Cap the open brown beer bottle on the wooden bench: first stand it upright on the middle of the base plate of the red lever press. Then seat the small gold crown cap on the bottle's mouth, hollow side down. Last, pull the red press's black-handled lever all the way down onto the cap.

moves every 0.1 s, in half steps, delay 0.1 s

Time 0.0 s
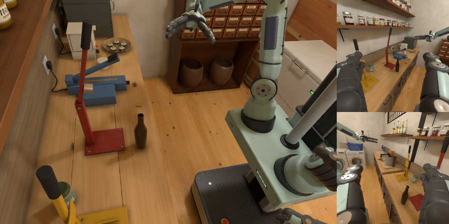C546 R536601455485507401401497515152t500408677i515590678m485590678e619562486 L580589292427507568567492573152t500592677i515409678m485409678e680558314

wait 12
R493514504503504497500t500502500i500498500m500498500 L488510513498500498500t500497500i500503500m500503500
R483532508509510494500t500506500i500494500m500494500 L475520528497500495500t500494500i500506500m500506500
R476546511510514492500t500509500i500491500m500491500 L464526541494500493500t500491500i500509500m500509500
R474550512512518489500t500510500i500490500m500490500 L461530547492500493500t500490500i500510500m500510500
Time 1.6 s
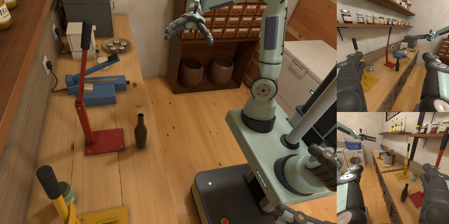C546 R534604455482510402402499518152t500411677i515587679m485587679e619562486 L578591295427509568567492573152t500589677i515413678m485413678e680558314

R472552512514518489500t500510500i500490500m500490500 L459532548494500493500t500490500i500510500m500510500
R472552512516518488500t500508500i500490500m500490500 L459532548494500491500t500492500i500510500m500510500
R472554512514518489500t500507499i500490499m500490499 L457534548492500492500t500493500i500511500m500511500
R474554512514520489500t500506499i500490499m500490499 L458534550492500492500t500494500i500511500m500511500
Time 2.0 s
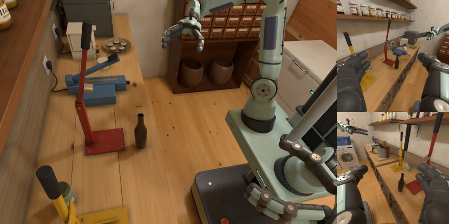C546 R528615458471521407405505530129t500423677i515575679m485575679e619562486 L569598305428516568567492573129t500577677i515425678m485425678e680557315

R474554512514520489500t500506500i500489500m500489500 L459534548492500493500t500494500i500511500m500511500
R474552512516518488500t500507500i500489500m500489500 L459534548492500493500t500493500i500511500m500511500
R474554510516518488500t500508500i500489500m500489500 L459534548492500492500t500493500i500509500m500509500
R472552510514518489500t500508500i500489500m500489500 L459534548492498492500t500492500i500504500m500504500
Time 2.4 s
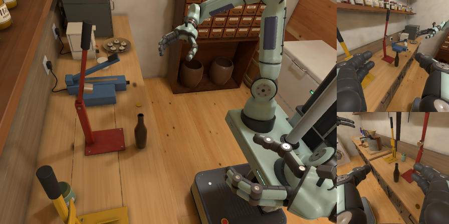C546 R522627461461533414410509543109t500431677i515562678m485562678e618562486 L560606315430523567568492573108t500569677i515438678m485438678e678557314

R474552510514518489500t500508500i500489500m500489500 L461534547492498493500t500492500i500503500m500503500
R474552510514520489500t500509500i500488495m500488495 L461534547492498493500t500501500i500501500m500501500
R475552508514520489500t500509500i500488491m500488491 L460534550492498492500t500500499i500505500m500505500
R475552508514518489500t500509500i500488486m500488486 L460534550492498492500i500501500m500501500
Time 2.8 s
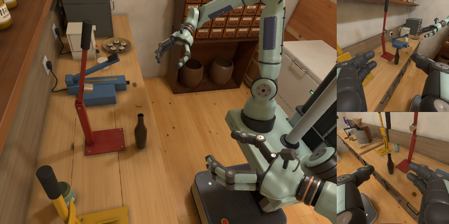C546 R515639463454544423418511556085t500440677i515548677m485548677e617562487 L551613326431531565567493574096t500561677i515443678m485443678e674557312

R475552508514518491500t500509499i500490486m500490486 L462536549492498492500t500495500
R475552508514520491500t500510494i500496492m500496492 L461536547492498493500t500496500i500501500m500501500
R477552507514520489500t500511489i500497495m500497495 L461536547492498493500t500492501i500505500m500505500
R477552507514518489500t500511485i500497499m500497499 L461536547492498492500t500497500i500499500m500499500
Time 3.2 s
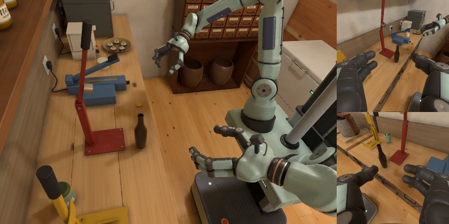C546 R510651465448555435427511568059t500452675i515534661m485534661e616563487 L543621337433539563566493575092t500560677i515445678m485445678e669558309

R475552506514518489500t500510487i500497499m500497499 L462536549492498492500
R476552503514520489500t500506497i500499500m500499500 L464536549492496492500i500497500m500497500
R479550505514520489500t500501503i500497499m500497499 L466538549492496493500
R479550505514518489500t500497501i500499500m500499500 L466538549490496494500
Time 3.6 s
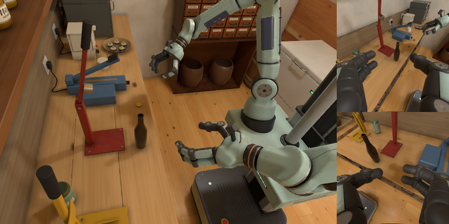C546 R504662467445565448438510578044t500465660i515532660m485532660e612564487 L534630347434546559564493576089t500557677i515445678m485445678e660559304

R477552505514518489500t500501496 L464540549490496492500
R476552503512520489500t500501497i500499500m500499500 L464538551492496492500
R478552503512520489500t500505498i500497499m500497499 L468540550492496492500
R480552502514518489500t500501499i500501500m500501500 L470540550492496492500
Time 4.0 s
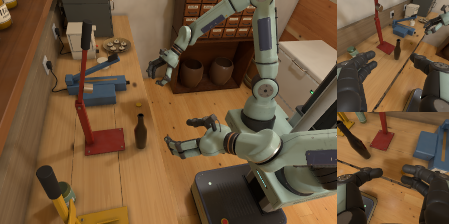C546 R499674468445574462450507586043t500465660i515531660m485531660e606565487 L527638358436554555562494578089t500557677i515445678m485445678e649561300

R480548502512516489500t500502498i500500499m500500499 L471536545492496493500e442510505
R482542502510516490500t500500499i500502500m500502500 L474534541492494493500e448508514
R484538502510516492500 L477532536492494493500
R486536501510514492500i500501501m500501501 L478530538493494495500
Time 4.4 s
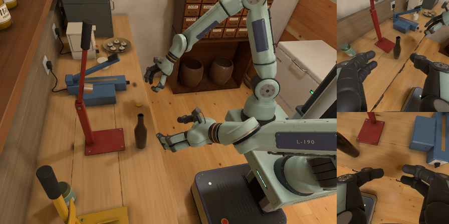C546 R495684469447581475462504592040t500467658i515530659m485530659e597568485 L520647367437560549559496580089t500557677i515445678m485445678e636563301

R486536501508514492500e461508474 L480530537495494495500
R484538502508514492500e459510470 L479534535494494493500e461498547
R484540502510514492500e454512459 L479534535492494493500e461500554
R484540500510514490500 L478534538492494493500
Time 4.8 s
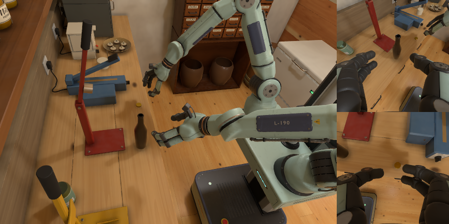C546 R492692470450585485471500596042t500467658i515531660m485531660e589570479 L516654375438565544556497583089t500557677i515445678m485445678e627563310

R482544502510516490500 L477536542492494492500
R480546502510518490500 L475540546492492492500
R484540502510516492500 L474544549492492492500
R486530501509512494500 L474546549492492492500
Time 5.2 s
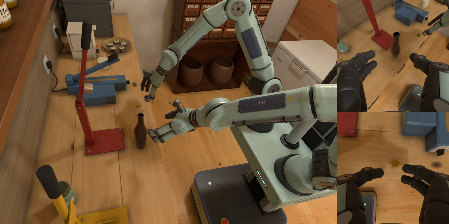C546 R488702470456590497482495598042t500467658i515531660m485531660e578573467 L511662384441571538552498585089t500557677i515445678m485445678e619563326

R494516499505506497500 L478538542492492492500
R498506500 L485528532494494493500e478512560
L494514518e488506529
L499506504498498500500e496502509
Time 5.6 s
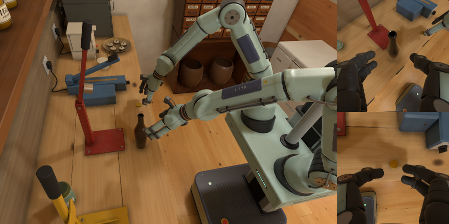C546 R486706471458591503487491599042t500467658i515531660m485531660e573575459 L506670393444576531548499588089t500557677i515445678m485445678e612566342

Le500500502
hold
R498502500 L498502500t500499500i500501500m500501500
R492512500 L494518501502500502500t500495500i500504500m500505500
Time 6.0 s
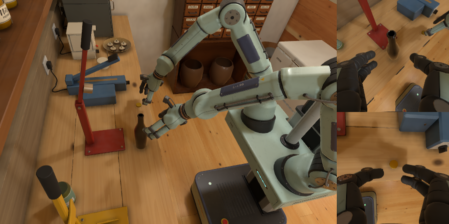C546 R486706470458591503487491599042t500467658i515531660m485531660e572575459 L506671394443577530547500588089t500557677i515445678m485445678e612566344

R482526502 L489538505503500505500i500505500
R472538502 L480562511504500509500t500495500m500505500
R470540505 L474576514506500511500m500502500
R476542501 L469584515506500511500t500499500
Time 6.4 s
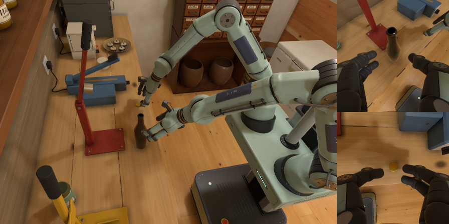C546 R483711471458591503487491599042t500467658i515531660m485531660e568579459 L503678395441574532547500588081t500552677i515449678m485449678e606570344

R480542500500500500500 L465582516507500513500i500501500
R488534501 L467568518506500511500
R496526501 L471552517506500509500
R500518500 L476538513504502507500
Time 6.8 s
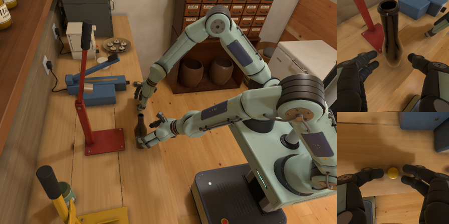C546 R478720471459591503487491599042t500467658i515531660m485531660e561586460 L496695398435568535547500588079t500551677i515450678m485450678e591581343

R500516500 L482530510503500505500
R498510500 L489518506503500503500
L496506501
Rm500501501
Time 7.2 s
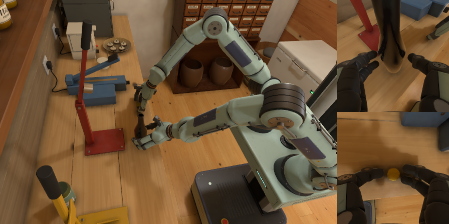C546 R478723471459591503487491599041t500467658i515531660m485531659e559588461 L492702401433564536547500588079t500551677i515450678m485450678e585588343

hold
Rt500502500i500498500m500500501 Lt500499500i500501500m500501500
Rt500506500i500495500m500496501 Lt500495500i500505500m500505500
Ri500495500
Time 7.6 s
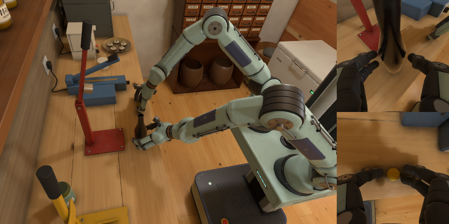C546 R478723471459591503487491599041t500467658i515531660m485531659e559588461 L492702401433564537547500588079t500551677i515450678m485450678e584588343

Ri500495500m500496501 Lt500495500i500505500m500505500
Rt500502500i500495500m500495500 Lt500495500i500505500m500505500
Rt500502500i500495500 Lt500495500i500505500m500505500
Rt500502500i500495500m500495500 Lt500495500i500505500m500505500
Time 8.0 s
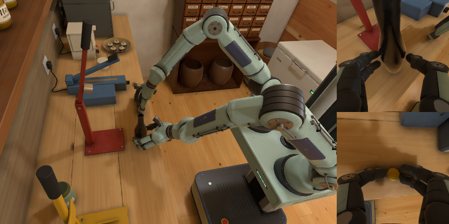C546 R478723471459591503487491599031t500473658i515525660m485528660e559588461 L492702401433564537547500588068t500546677i515455678m485455678e584588343

Rt500503500i500495500m500496501 Lt500495500i500505500m500505500
Rt500503500i500495500m500496501 Lt500495500i500505500m500505500
Rt500503500i500495500m500496501 Lt500495500i500506500m500506500
Rt500499500i500495500m500500501 Lt500500499i500501500m500506500
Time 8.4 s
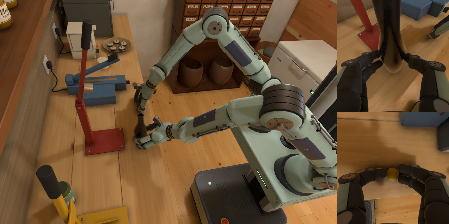C546 R478723471459591503487491599024t500475659i515519660m485524660e559588461 L492702401433564537547500588057t500540677i515461679m485461678e584588343

Ri500495500 Lm500506500
Ri500495500 Lm500506499
Rt500499500i500495500 Lt500497500i500503499m500502499
Ri500495500 Lt500491499i500507499m500504499
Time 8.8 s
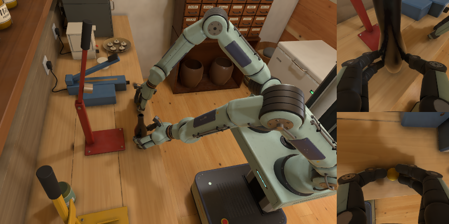C546 R478723471459591503487491599021t500475659i515514660m485524660e559588461 L492702401433564536547500588055t500541676i515461679m485466679e584588343

Ri500495500 Lt500486498i500510498m500507498
Rt500503499i500499499m500499500 Lt500485497i500511498m500509498
Rt500507498i500498498m500496499 Lm500510498
Rt500510496i500496497m500494498 Li500512498
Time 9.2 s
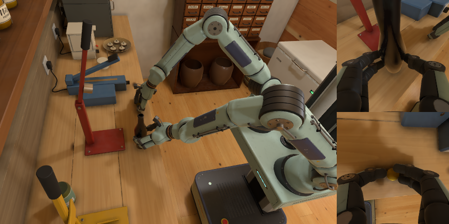C546 R478723471459591503487491599019t500475659i515509660m485524660e559588461 L492702401433564537547500588051t500538677i515462678m485467678e584588343

Rm500493498
Rt500508497m500492498
Ri500497499m500491497
Rt500504499i500497499m500495499
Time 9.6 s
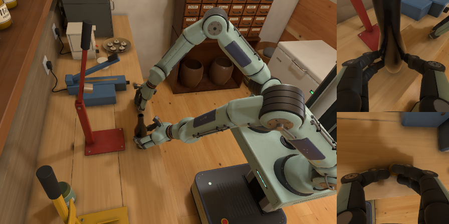C546 R478723471459591503487491599006t500483656i515505657m485519658e559588461 L492702401433564537547500588051t500538677i515462678m485467678e584588342

Rt500503500i500496500
Rt500503500i500497500m500497501
Rt500503500m500497500
Rt500498503i500505503m500502503 L500500500
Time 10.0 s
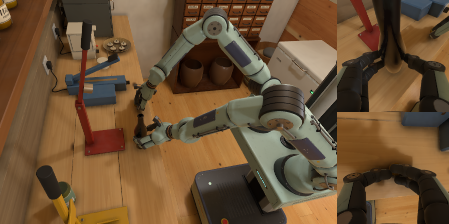C546 R478723471459591503487491599000t500487655i515502657m485514657e559588461 L492702401433564536547500588051t500538677i515462678m485467678e584588342

Rt500498503i500508503m500499503
R500492500t500494503i500513502m500503503 L500492500
R500484500t500490503i500514501m500508502 L500478500
R498476500t500489501i500514500m500511501 L496462501
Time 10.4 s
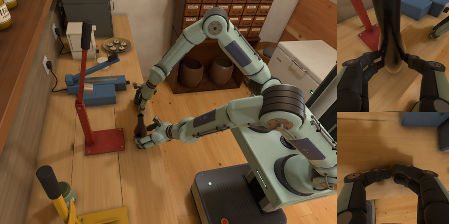C546 R478722471459591503487491599003t500486658i515509660m485513660e560588461 L492702401433564536547500588051t500538677i515462678m485467678e585588342

R496470501t500489501i500513500m500512500 L490452500
R488472503t500490500i500513500m500511500 L469452501
R481478506t500491501i500510501m500509500 L447462501500498500500
R484486503i500507501 L425476504
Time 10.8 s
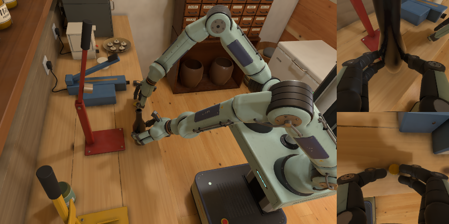C546 R477717472458591503487491599030t500473659i515525660m485526660e562585460 L489693401433564537547500588051t500538677i515462678m485467678e588585342

Rt500497500i500503500 L413488507500498502500
Rt500499499 L409494506500496502500
R500500500 L411496505
L417498506
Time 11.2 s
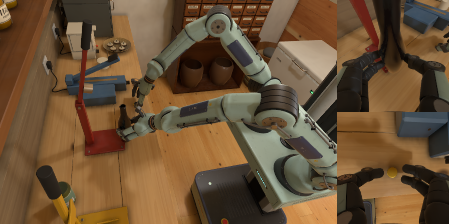C546 R475715472459591503487491599042t500467659i515531660m485531661e562585459 L471690402432565535546500589051t500538677i515462678m485467678e582592346

L429502503500498502500
L445508502
L460514503500498502500
L476522501
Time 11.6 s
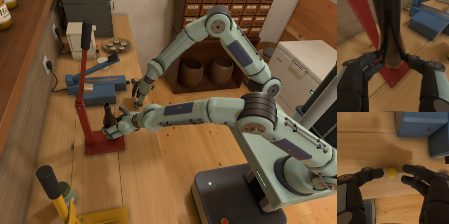C546 R475715472459591503487491599042t500467659i515531660m485532661e562585459 L455691403432565534545500589051t500538677i515462678m485467678e575603350

L490524500
L500514498
hold
L502498500
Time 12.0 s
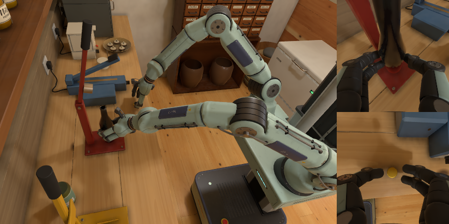C546 R475715472459591503487491599042t500467659i515531660m485532661e562585459 L452696403432565534544500590051t500538677i515462678m485467678e572608351

L500498500
hold
R500506500 L500500500
R498518500 L502506500
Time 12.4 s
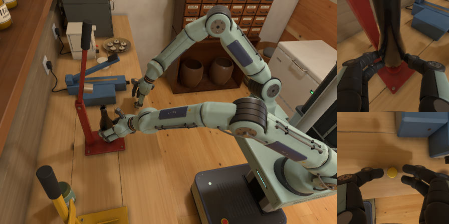C546 R475715472459591503487491599042t500467659i515531660m485532661e562585459 L452696403431564534544500590051t500538677i515462678m485467678e572608351

R496526501 L502510500
R498526498 L500512498
R500520500 L500506498
R500514500
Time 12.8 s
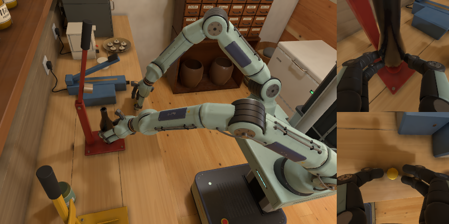C546 R474720472459591503487491599042t500467659i515531660m485532661e559588460 L452699403431564534544500590051t500538677i515462678m485467678e571610351

R500514500
R500514500
R500508500
hold
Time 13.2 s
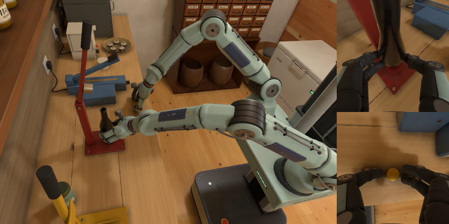C546 R474723472458591503487491599042t500467659i515531660m485531660e558590461 L452699403431564534544500590051t500538677i515462678m485467678e571610350

hold
R498506500t500503500i500498500m500499501 L500502502t500490498i500508498m500507498
R496506499t500506500i500495500m500496501 Lt500497500i500502500m500502500
R496504499 Lt500501500i500499500m500499500
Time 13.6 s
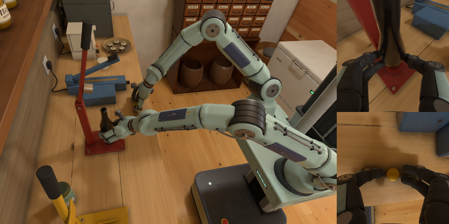C546 R474723472459591503487491599041t500467659i515531660m485531659e557590460 L452699403431564534544500590051t500538677i515462678m485467678e571610350

Rt500504500i500495500m500496501 L500500500
Rt500503500i500495500m500496501 Lt500501500i500499500m500499500
Ri500495500m500496501 Lt500501500m500499500
Rt500502500i500495500m500496501 Lt500503500i500497500m500496500
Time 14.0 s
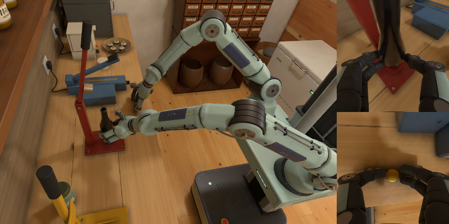C546 R473723473459591503487491599031t500473659i515525660m485528659e557591460 L452699404431564534544500590055t500540677i515461679m485465678e571610351

Rt500503500i500495500m500496501 Lt500507500i500493500m500491500
Rt500503500i500495500m500496501 Lt500510500i500491500m500488500
Rt500503500i500495500m500496501 Lt500511500i500489500m500487500
Rt500499499i500495500m500500501 Lt500511500i500489500m500487500
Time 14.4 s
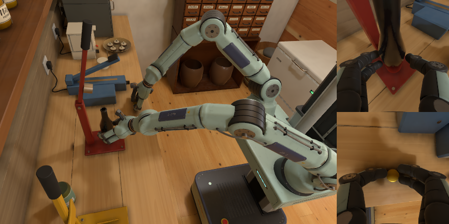C546 R473723473459591503487491599023t500476659i515519660m485525659e557591460 L452699404431564534544500590067t500546677i515455679m485458678e571610351

Ri500495500m500501501 Lm500490500
Ri500495500
Rt500499500i500495500
Ri500495500m500501501
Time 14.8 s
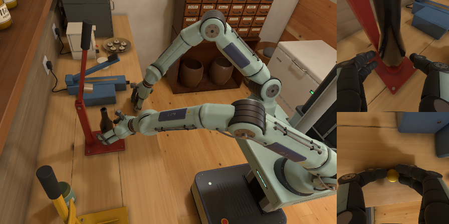C546 R473723472459591503487491599021t500475658i515514660m485525659e557591460 L452699403431564534544500590089t500557677i515445679m485445678e571610351

Ri500495500
Rt500502500i500500499m500500501
Rt500505499i500499499m500498501
Rt500507498i500498498m500496500
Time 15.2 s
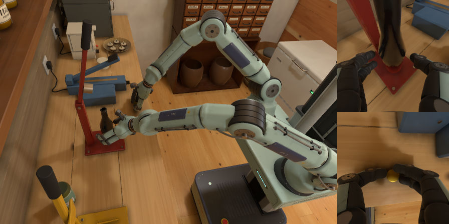C546 R473723472459591503487491599019t500475659i515509660m485526659e557591460 L452699403431564534544500590090t500557677i515445679m485445678e571610351

hold
R502502500t500505498 L503496497
R500496500i500498500m500495500 L513486493498500498500
R500484500 L522476489497500497500
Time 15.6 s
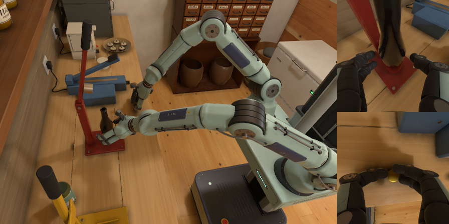C546 R473723472459591503487491599016t500478659i515507658m485526659e557591460 L452698403431564534544500590090t500557677i515445679m485445678e571609350

R500468500 L528470488499500494500
R499452496t500502499i500500501 L535466480499500494500
R495432489500496500500 L546454476496500493500
R492414483500490500500t500502500 L558446467494498491500
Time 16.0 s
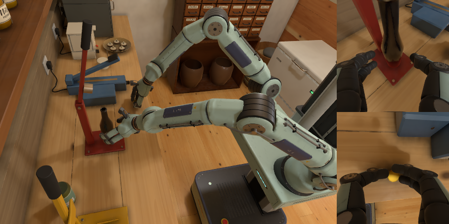C546 R473717472459591503487491599014t500479658i515506659m485526661e560587459 L458693400433567533544500590090t500557677i515444679m485445678e576601349

R488406474500486500500 L566440455494496489500
R482406465500482500500 L568444444495494487500
R476406458502478500500 L565452432495492485500
R476410456502476500500 L564458427495490485500
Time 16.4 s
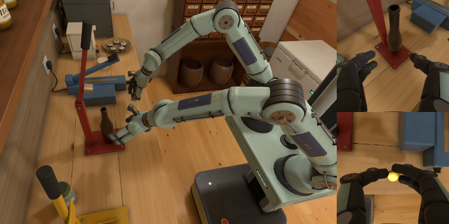C546 R470698467458591499478491597014t500479659i515506659m485525661e568579457 L471681391437572529542500591090t500557677i515444679m485445678e587585346

R476410456500476500500 L561460423495488485500
R476410456500476500500 L560464419495486485500e556454475
R477412454500474500500 L560466419495486485500e554458474
R478418446500474498500 L560466417495488485500e554462478
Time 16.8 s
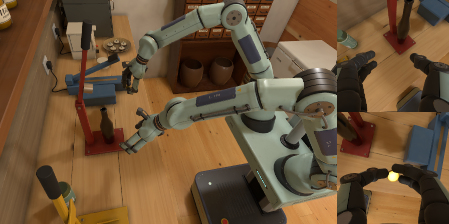C546 R465678457459591492461490592014t500479659i515506659m485525661e573575456 L485672375443579522534499594090t500557677i515444679m485445678e600574341

R479426435498474498500 L560464419495488485500
R485440423498474500500 L558466422495488487500
R490460410500474500500 L553468425495488487500
R494476401500474500500 L547474434495488489500
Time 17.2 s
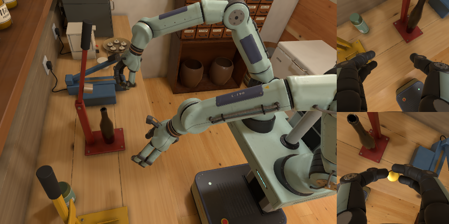C546 R461662444462591484444491582014t500479659i515506659m485525661e573574455 L498665358449585514526499597090t500557677i515444679m485445678e612566336

R496490400500476500500 L534480451496492491500
R500496408500478502500 L522488471496494493500
R501498422498482500500 L509494486
R501498440498486500500 L501498496500500498500
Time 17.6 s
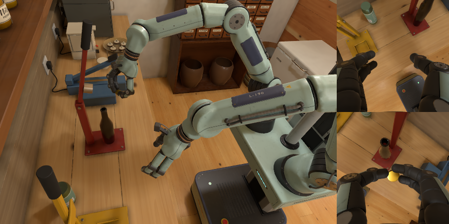C546 R461659423465591478430490571014t500479659i515506659m485525661e571576448 L506661347453588509520500598090t500557677i515444679m485445678e619562333

R498498455498490500500
R501500467500492500500
R500500484
hold
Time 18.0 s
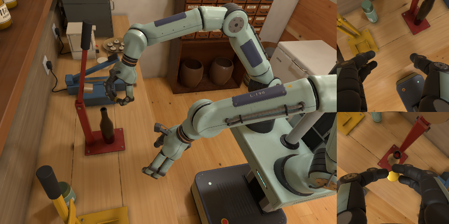C546 R461659412467591475424491565014t500479659i515506659m485525661e569577445 L506661346454588509520500598090t500557677i515444679m485445678e619562333

hold
hold
hold
R488500490503502497500
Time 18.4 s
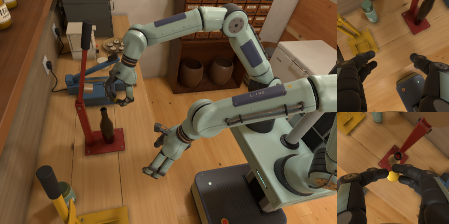C546 R461659411467591475424491564014t500479659i515506659m485525661e569577445 L506661346454588509520500598090t500557677i515444679m485445678e619562333

R471500480507504492500
R461504470510504490500
R459506470510504490500
R466508475508504492500
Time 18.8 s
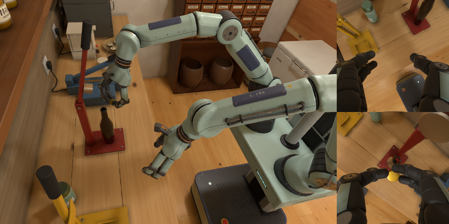C546 R456659408471593479425492566014t500479659i515506659m485525661e563584438 L506661346454588509520500598090t500557677i515444679m485445678e619562333

R473508481 L500500502
R479510486
R483512489500500500500
R489512494
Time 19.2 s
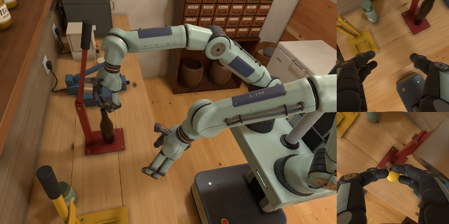C546 R449661403475595483426492567014t500479659i515506659m485525661e554596431 L506661346454588509520500598090t500557677i515444679m485445678e619563333

R493512495
R497510497
R498510498
R498510498
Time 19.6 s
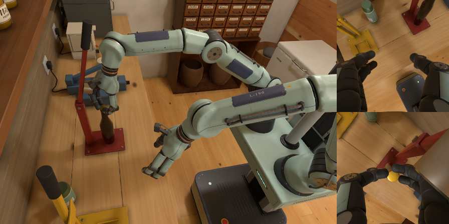C546 R448663403475595483426492567014t500479659i515506659m485525661e553598431 L506661346454588509520500598090t500557677i515444679m485445678e619563333

R498508500
R500504500
hold
hold
